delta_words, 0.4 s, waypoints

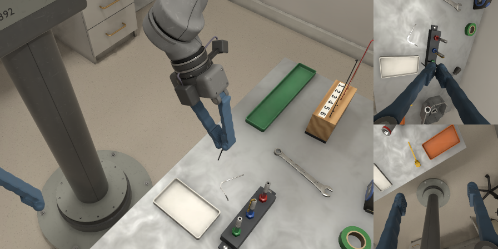R -280 468 195, 0 100 0, -88 0 -48, 124. L 72 567 399, 38 87 -32, 66 -50 -57, 1. Camera 775, 0 79 61, 100 0 0

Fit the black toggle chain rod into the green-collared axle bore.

R right 0 tipaway 0 L right 37 up 3 near 102 tipaway 0 close 1
